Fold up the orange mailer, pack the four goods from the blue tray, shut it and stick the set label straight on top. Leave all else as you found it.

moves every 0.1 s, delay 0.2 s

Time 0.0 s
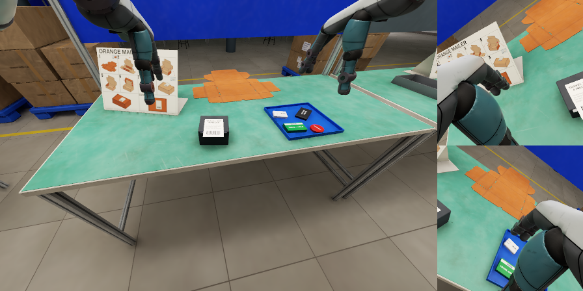C545 R569534346500600500480500598119t521486652i530630654m506630655e660477243 L459537342500600500520500402119t522514652i530370654m506370654e362511270 E489545

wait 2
R502500501
R506501502
R510501503501501500500
R513502504501502500500
R516503505501502500500e509516498
R519504506501502500500e511521498
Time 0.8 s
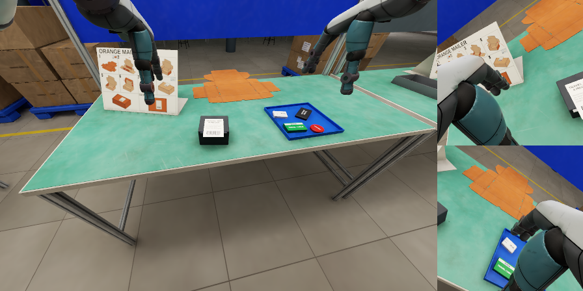C545 R573535348500600500481500598119t521486652i530630654m506630655e662480242 L459537342500600500520500402119t522514652i530370654m506370654e362511270 E489545

R521506507501502500500e512524498
R523507507502502500500e512526497
R524509508501502499500e512528499
R525511509501502499500e511531501
R525515510501502499500e511534502
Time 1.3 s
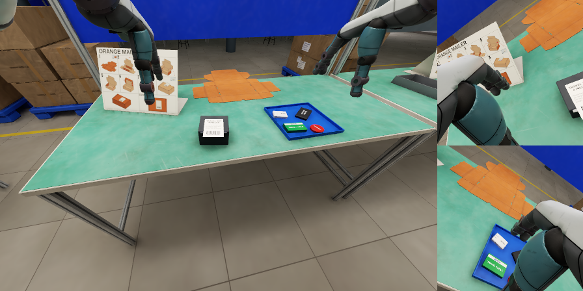C545 R584538352500600503485497599119t521486652i530630654m506630655e668494241 L459537342500600500520500402119t522514652i530370654m506370654e362511270 E489545

R524517511501502499500e510537504
R522519511500502499500e509539506
R519521512500502499500e507541509
R516523513e504541512
R513526514e502541513
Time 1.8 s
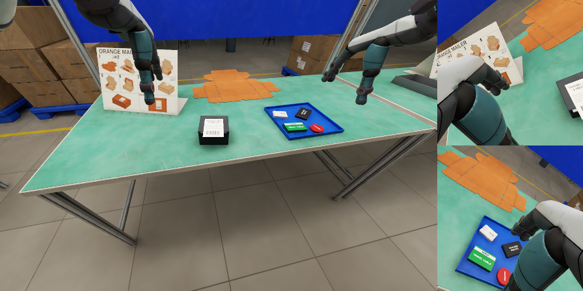C545 R596547358500600504488496599119t521486652i530630654m506630655e673516244 L459537342500600500520500402119t522514652i530370654m506370654e362511270 E489545

R508527515499500498500e500544517
R503527516e497546523
R499528517499499497500e494545524
R494527518499498497500e491542526
R488525518499497497500e487540530
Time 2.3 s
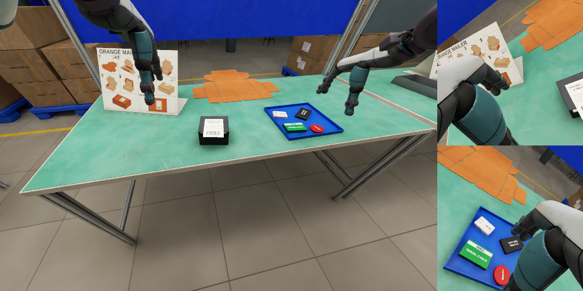C545 R600562366503600502488498599119t521486652i530630654m506630655e673539253 L459538342500600500520500402119t522514652i530370654m506370654e362511270 E489545

R483524519499497496500e485538531
R480521519499496496500e483533531
R476519518500496496500e480530532
R473516518500496495500e478526534
R471514518500495495500e477523533
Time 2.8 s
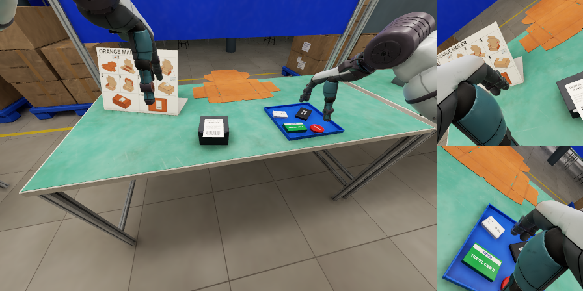C545 R591574376509600501481501598119t521486652i530630654m506630655e664558270 L459537342500600500520500402119t522514652i530370654m506370654e362511270 E489545

R470511517500495495500e477520531
R470508515501495495500e476516530
R470505513501496495500e476512529
R470504512501496495500e477510527
R471502511501496495500e478507525
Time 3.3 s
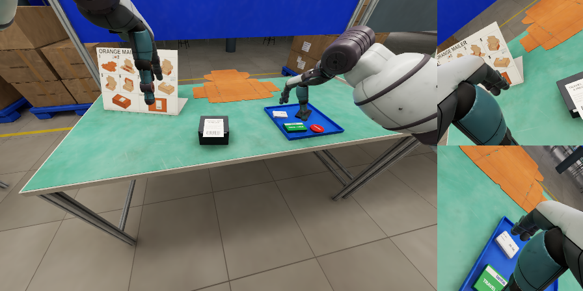C545 R575579385518598502473503596119t521486652i530630654m506630655e651568287 L459537342500600500520500402119t522514652i530370654m506370654e362511270 E489545

R473501510501496495500
R476500508501496496500
R479499506501497497500
R482498505501497497500
R486498504501498497500
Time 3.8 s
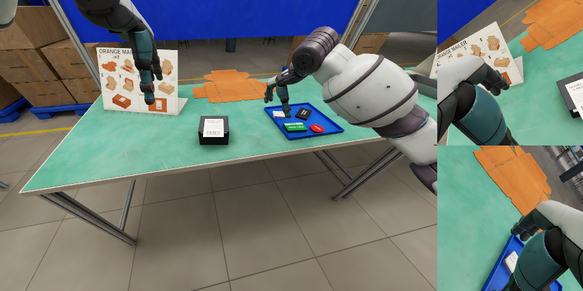C545 R562579390525597505467504594119t521486652i530630654m506630655e640571298 L459537342500600500520500402119t522514652i530370654m506370654e362511270 E489545

R489500503501499498500
R493499502501499499500
hold
hold
hold
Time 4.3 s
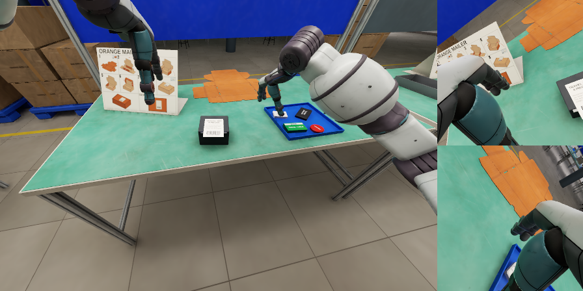C545 R557579391529596507464504593119t521486652i530630654m506630655e636572302 L459537342500600500520500402119t522514652i530370654m506370654e362511270 E489545

R501514500t500503501i500497501m500497500 L515509508500503503500t500497501i500503501m500503500
R502528500t500506501i500493501m500493500e507507490 L531518516499506505500t500494501i500507501m500507500
R504537502t500510501i500490501m500490500e508509488 L540523521499508506500t500490501i500510501m500510500
R505535502t500511501i500490500m500489500e507509489 L539522521499508506500t500489501i500510500m500511500
R507529501t500511500i500490500m500489500 L537521518499507506500t500489500i500510500m500511500
R511522501t500511500i500490500m500489500 L536521517500507506500t500489500i500510500m500511500e535500529
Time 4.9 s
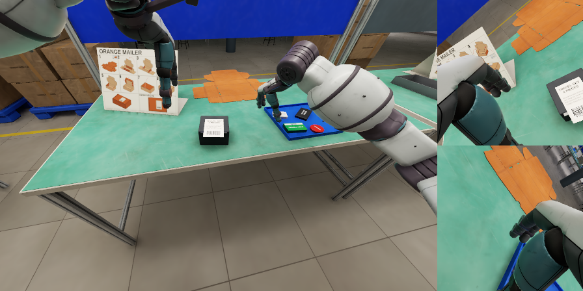C545 R558590391529596507465504593107t522494653i530621655m506622654e638575298 L471544348493600499511500401106t522506653i530379655m506378654e374512283 E489545

R517516503t500503500i500498500m500499500 L537521518500508506500t500497500i500502500m500501500e533500526
R522510504t500515500i500490500m500495500 L538521519500508506500t500484500i500510500m500505500e535502526
R529506506t500501500i500499500m500498500 L538522519500508506500t500499500i500501500m500502500e536504524
R535503507t500502500m500498500 L537522518500508506500t500498500m500502500e538504523
R541501509t499511500i500493500m500493500 L537522518500508506500t500486499i500510500m500508500e537505521
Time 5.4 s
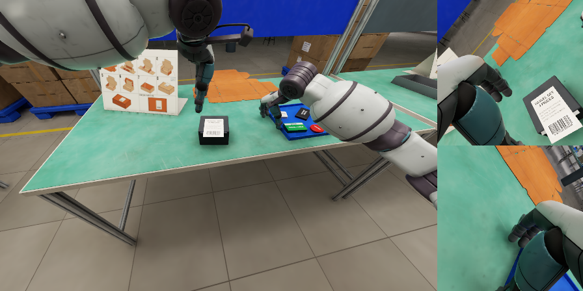C545 R566600393529596507464504593081t523509654i530608655m506612654e645575291 L491556359480598499497498400080t522490654i530392655m506388654e393513298 E489545

R543500509 L538521516500507505500t500501500i500501500m500502500e539505520
R544500509t499515499i500489500m500493500 L539522512500505504500e538506518
R544500509t499504499i500497499 L540521508500503502500e537507516
R544500509t498497500i500501500m499500500 L540522504e535509514
R543501508t498492500i500505500 L538524501
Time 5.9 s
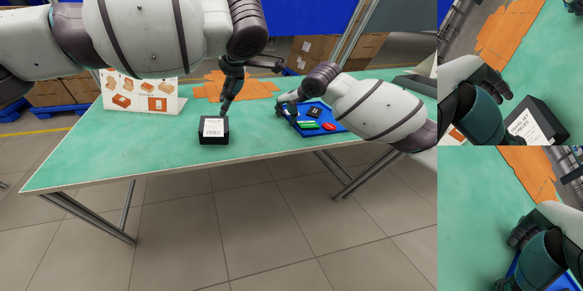C545 R588600398528596507464504593059t523522653i530599655m506605655e654569282 L511567367471596500486496401076t522489654i530394655m506392654e414515309 E489545

R544500509500500500500t498491500i500505500m499502500 L529527500
R544500509t499492500i500504500m500502500 L519531500
R543500509t499494500i500503500m500502500 L509533500e508517504
R542500509t499495500m500502500 L503534500e501516502
R543500509i500502500 L495530500e495514500
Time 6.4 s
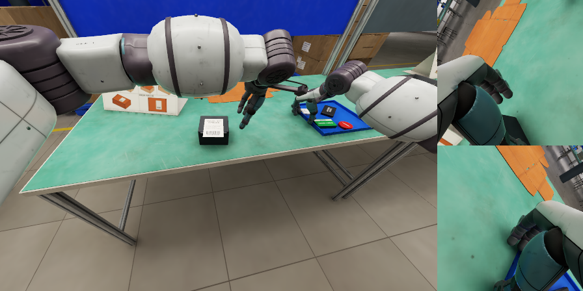C545 R610600403528596507464504593070t523514653i530604655m506606654e660564276 L527582368471596500485496401079t522491654i530393655m506392654e426524314 E489545

R543500508t498497500 L489525500
R543500508 L483516500
R542500509t498498500i500501500 L478509500
R543500509 L470505501
R542500509 L463503500e467499489
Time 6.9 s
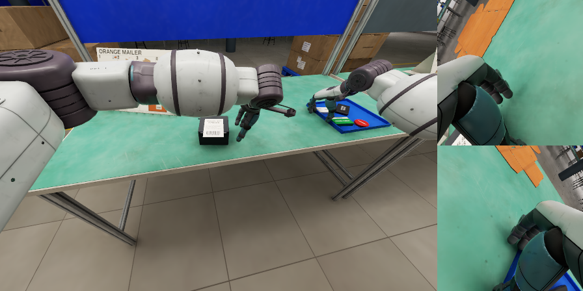C545 R633600407528596507464504593076t523510654i530607655m506607654e662561273 L521595368471596501485497401079t522491654i530393655m506392654e420530313 E489545

R542500508 L458501500e462497486
R539500507 L450502502i500499500e459498483
R523500505 L446503502t499494500i500503500m494508500e461499482
R503499502 L447502501t500484500i500510500m494514500e462500481
R478492495 L448503501t500471497i500518499m495521499e461502479
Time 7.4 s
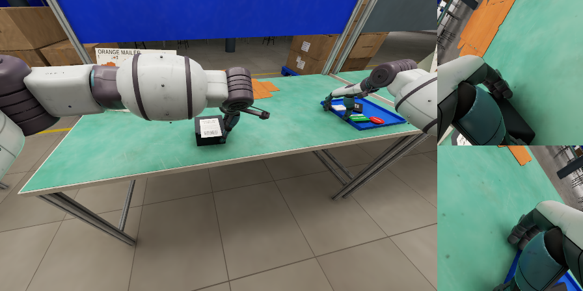C545 R655601412527596507464503593078t522510654i530607655m506608654e661560274 L502596368471596502482497402087t524494654i530392655m511381654e400529305 E489545

R457485489500501500500t500498500i500501500m500501500 L448502501t498464495i500520498m495525499e463500478
R444484481499502503500e506491492 L446502502t495471497i500512499m497523499e464499476
R439489475498503506500 L446502502t493483498i499505499m498518499e464501475
R438492472498504508500 L447502502t492495500i499499500m498513500e464501473
R439493472498504508500 L448502501t490502500i499495500m498509500e467501473
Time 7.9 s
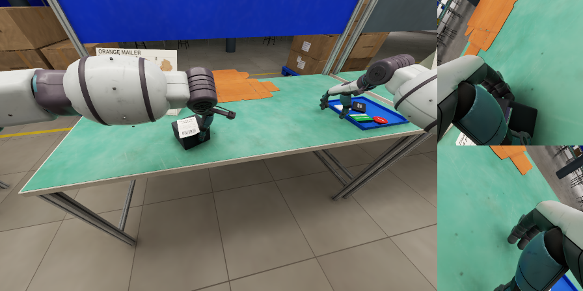C545 R637596406525597506466503594079t521508654i530608655m506608654e664557270 L479595368471596502483497401064t532479653i531404655m508386654e382529294 E489545

R439492472499504508500 L447502501t490505500i499494500m498508500e467500471
R438492472498505509500 L447502501t489507500i500494500m498507500e469500471
R438492472498505509500 L446502501t490505500i500495500e470501470
R439494472498504508500 L447502501t490504500i500496500m498506500e472501470
R439493472498504508500 L447501502i500497500e473501469
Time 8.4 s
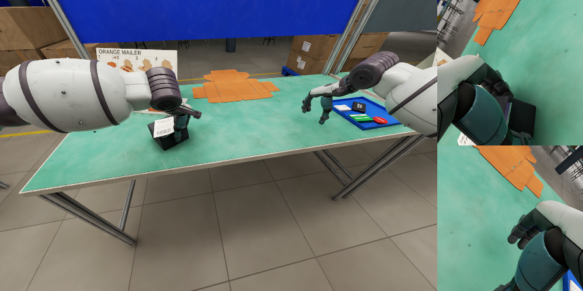C545 R604592390511599502474501597080t521508654i530608655m506608654e665556268 L455596368471596501484497401075t531487654i530397655m508386654e366529280 E489545

R443494474498504508500 L451501502t490500500m498506500e476501471
R464496484 L466501502t491496500m498507500
R487499494 L486500501t492491500i500503500m498508500
L509494501t493484500i500508500m498511500
R500501501 L526488499499498499500t494478499i500511500m498513500
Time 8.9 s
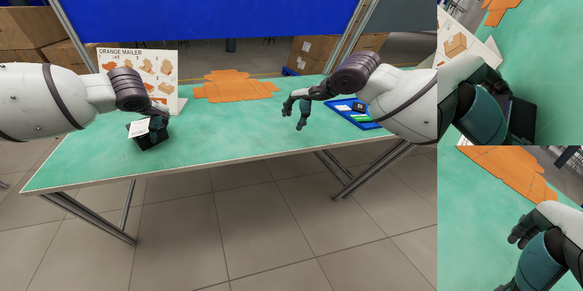C545 R579589378501600501480500598080t522508654i530608655m506608654e663560271 L437596367471596502484497401084t529494654i530393655m508385654e358530269 E489545

L534486493500494495500t498483499i500507500m500509499e513494516
L534490487501488490500t498508499i500495500m499500500e510499512
L531492483502485488500t498520500i500489500m500495500e508503509
L524496484501487490500t497523500e505503506
L511498492t498516499
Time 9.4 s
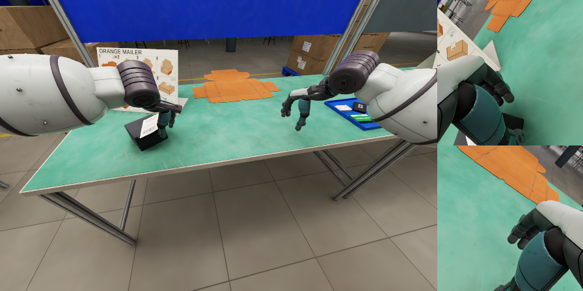C545 R579589378500600500480500598080t522508654i530608655m506608654e663560271 L451591363481598500497499400062t523480653i530400655m506396654e363529275 E489545

L503500498500498498500t499510499
Lt500504499
Lt500501500
L500500500t500497500
Lt501496500
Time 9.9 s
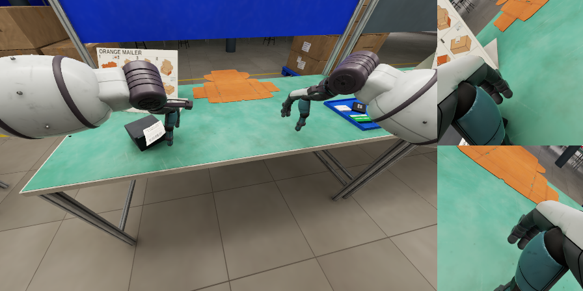C545 R579589378500600500480500598080t522508654i530608655m506608654e663560271 L456591360488599499506500400088t520501652i530392655m506392654e364530276 E489545

Lt501495500
Lt501495501
Lt501495501
L501500499500499499500
L504499497500498498500t500497500
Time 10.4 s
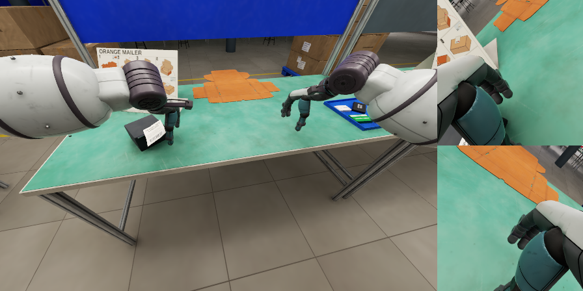C545 R579589378500600500480500598080t522508654i530608655m506608654e663560271 L456591360488599499506500400082t521495653i530392655m506392654e364530276 E489545

L511498492501494495500t500498500
L521496485501488491500
L520496486501489491500
L510498494
L502500499500499499500
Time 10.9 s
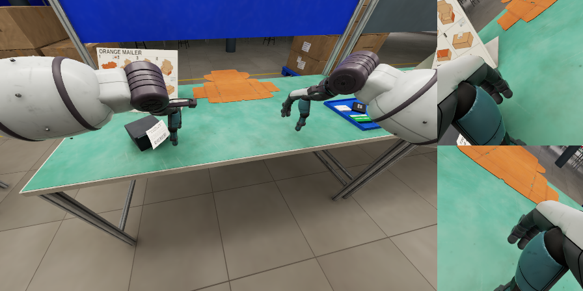C545 R579589378500600500480500598080t522508654i530608655m506608654e663560271 L463589356498600500518500402079t522491653i530392655m506392654e365532278 E489545

hold
hold
Lt499500500
Lt499501500
R492499497503497500500t500502500i500497500m500497500
